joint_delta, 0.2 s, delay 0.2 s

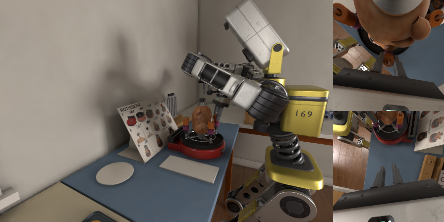R joints 133 66 -122 86 -45 101 90, 396 -331 290, -18 46 -87, 93 37 0, 20. L joints 116 -12 -97 103 -74 83 -32, 266 -100 176, 17 12 -98, 60 -80 1, 26. Torso joints 380. Base. Camera 63 768 435, 51 -83 -24, -86 -51 -3

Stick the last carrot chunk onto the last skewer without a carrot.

L502497500497502504499518 B500500500
